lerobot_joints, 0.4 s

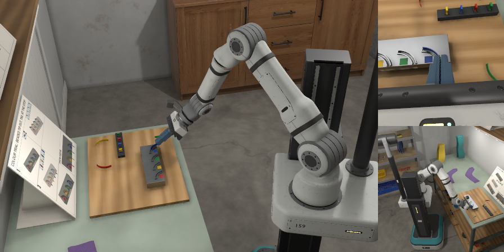R joints 125 44 109 -83 -40 -144, -173 -572 844, 27 -71 -65, -93 -37 1, 1. Torso joints 467. Base. Camera 1150 -166 1877, -80 -17 -57, -19 98 -4
{"j1.pos": 125.4, "j2.pos": 43.7, "j3.pos": 108.8, "j4.pos": -83.2, "j5.pos": -39.7, "j6.pos": -144.0, "grip.pos": 1, "t1.pos": 467.3, "forward.pos": 0.0, "left.pos": 0.0, "turn_left.pos": 0.0}

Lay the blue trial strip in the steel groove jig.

{"j1.pos": 125.1, "j2.pos": 44.7, "j3.pos": 108.7, "j4.pos": -82.0, "j5.pos": -39.6, "j6.pos": -145.1, "grip.pos": 0, "t1.pos": 467.2, "forward.pos": 0.0, "left.pos": 0.0, "turn_left.pos": 0.0}
